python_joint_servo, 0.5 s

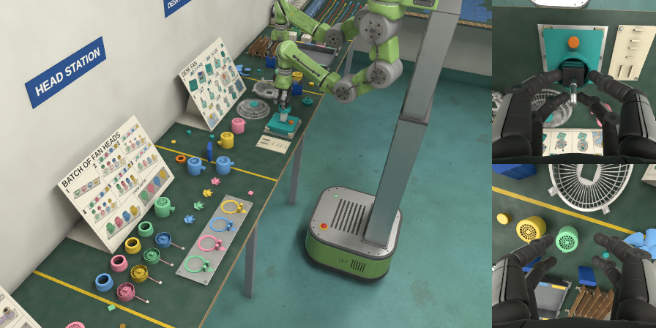R joints 11 35 1 72 127 138 98, 599 -294 151, 0 0 -100, 95 33 0, 53, tips 18 -35 147, 18 35 147, -18 34 147, -18 -35 147. L joints -16 -18 52 75 125 140 52, 441 100 131, 0 1 -100, -1 100 1, 34, tips 18 27 146, 18 -24 146, -18 -14 146, -18 12 146. Torso joints 790. Base. Camera -53 1752 1197, 28 -71 -64, -92 -39 3
right.servo_j([0.184, 0.611, 0.015, 1.261, 2.222, 2.415, 1.705])
right.gripper.move(0.053)
right.move_thumb(0.018, -0.035, 0.147)
right.move_index(0.018, 0.035, 0.147)
right.move_middle(-0.018, 0.034, 0.147)
right.move_ring(-0.018, -0.035, 0.147)
left.servo_j([-0.274, -0.319, 0.914, 1.307, 2.186, 2.442, 0.912])
left.gripper.move(0.034)
left.move_thumb(0.018, 0.027, 0.146)
left.move_index(0.018, -0.024, 0.146)
left.move_middle(-0.018, -0.014, 0.146)
left.move_ring(-0.018, 0.012, 0.146)
torso.move(0.790)
base.move(0.000, 0.000, 0.000)

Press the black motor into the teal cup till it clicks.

right.move_middle(-0.018, 0.035, 0.147)
left.servo_j([-0.268, -0.343, 0.978, 1.301, 2.148, 2.510, 0.857])
left.gripper.move(0.040)
left.move_thumb(0.018, 0.024, 0.147)
left.move_index(0.018, -0.031, 0.147)
left.move_middle(-0.018, -0.024, 0.147)
left.move_ring(-0.018, 0.025, 0.146)
